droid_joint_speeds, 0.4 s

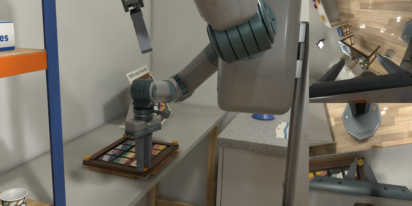R joints 44 36 -76 130 53 -101 111, 384 -132 42, 0 0 -100, 42 91 0, 24. L joints 157 16 -134 132 150 -99 75, 273 262 519, -42 65 -64, -1 -70 -71, 128. Torso joints 876. Base. Camera 35 999 539, 26 -94 -23, -96 -27 1

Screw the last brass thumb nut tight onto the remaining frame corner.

[0.04, 0.01, -0.05, 0.00, 0.02, 0.04, 0.34, 1.00, 0.00, 0.00, 0.00, 0.00, 0.00, 0.00, 0.00, 0.00, 0.000, 0.000, 0.000, 0.000]
